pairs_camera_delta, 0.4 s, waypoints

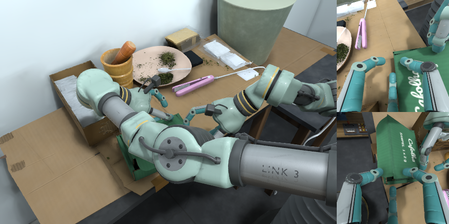R 73 66 686, -67 53 52, 4 -68 74, 51, tips 0 -33 147, 29 17 147, -30 17 147. L -15 4 755, 65 24 72, 64 34 -69, 40, tips 0 28 147, 24 -14 146, -24 -14 146. Base. Camera 619, -2 -69 -72

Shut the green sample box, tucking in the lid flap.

R: position x=-4 y=-8 z=+0 rotation rx=+0.4 ry=+1.8 rz=-0.4 grip=-1 thumb thumb_x=+0 thumb_y=+1 thumb_z=+0 index index_x=+0 index_y=+0 index_z=+0 middle middle_x=+0 middle_y=+0 middle_z=+0 | L: position x=+2 y=+4 z=-1 rotation rx=+0.1 ry=-0.1 rz=+0.0 grip=+1 thumb thumb_x=+0 thumb_y=+0 thumb_z=+0 index index_x=+0 index_y=+0 index_z=+0 middle middle_x=+0 middle_y=+0 middle_z=+0 | base forward=+0 left=+0 turn_left=+0.0
